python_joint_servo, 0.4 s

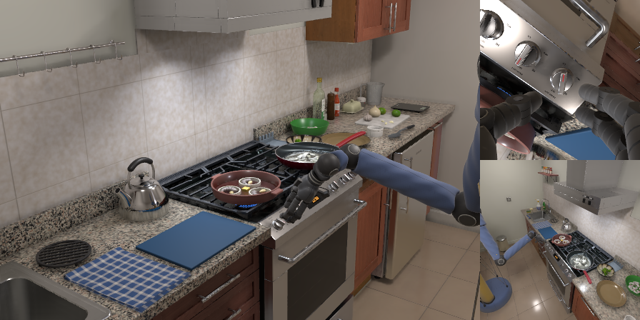R joints -12 23 37 113 -55 -69 -50, 563 -725 962, 46 -40 -80, 21 92 -33, 43, tips 0 -34 177, 15 32 178, -15 31 178. Torso joints 940. Base. Camera 869 1058 1780, -7 -94 -32, -100 8 -3
arm.servo_j([-0.210, 0.410, 0.649, 1.967, -0.965, -1.204, -0.871])
arm.gripper.move(0.043)
arm.move_thumb(0.000, -0.034, 0.177)
arm.move_index(0.015, 0.032, 0.178)
arm.move_middle(-0.015, 0.031, 0.178)
torso.move(0.940)
base.move(0.000, 0.000, 0.000)

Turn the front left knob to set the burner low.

arm.servo_j([-0.041, 0.316, 0.814, 2.011, -1.464, -1.303, -0.388])
arm.gripper.move(0.050)
arm.move_thumb(0.000, -0.036, 0.177)
arm.move_index(0.015, 0.036, 0.178)
arm.move_middle(-0.015, 0.035, 0.178)
base.move(0.000, 0.000, -0.001)
